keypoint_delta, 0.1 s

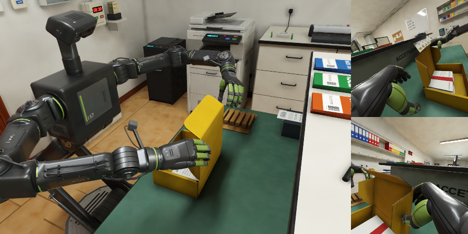R 38 476 573, 49 66 56, 85 -51 -14, 40, tips 14 19 124, 21 75 126, 4 73 125, -13 69 122, -28 72 109. L 177 478 882, -25 84 -49, -29 41 86, 70, tips 15 -4 124, 21 -89 125, 4 -89 125, -13 -90 122, -27 -90 109. Base. Camera 1460, -2 52 85, 100 5 0

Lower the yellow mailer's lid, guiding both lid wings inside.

R500500500504498500497503501t501501500i500499500m500501500r500500500l500500500 L517494478497501502512496493t500503500i500496500m500496500r500497500l499495498 B500500500
